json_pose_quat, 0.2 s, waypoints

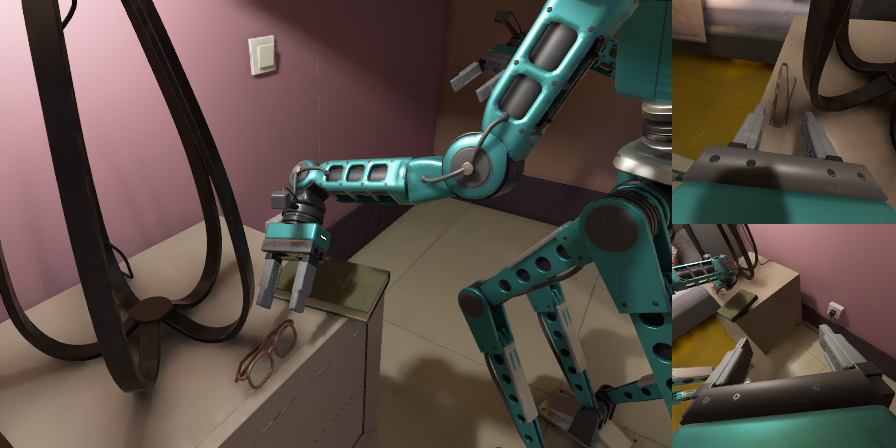R 437 -68 273, 29 80 -53, 94 -35 -1, 94. L 300 525 61, -46 63 -63, 88 41 -23, 51. Camera -177 791 503, 68 -54 -49, -62 -79 0
{"right": {"position": [0.437, -0.068, 0.273], "rotation": [0.282, -0.720, -0.496, -0.396], "gripper": 0.094}, "left": {"position": [0.300, 0.525, 0.061], "rotation": [0.410, -0.524, -0.734, -0.137], "gripper": 0.051}}

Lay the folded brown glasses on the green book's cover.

{"left": {"position": [0.291, 0.540, 0.043], "rotation": [0.409, -0.524, -0.734, -0.138]}}
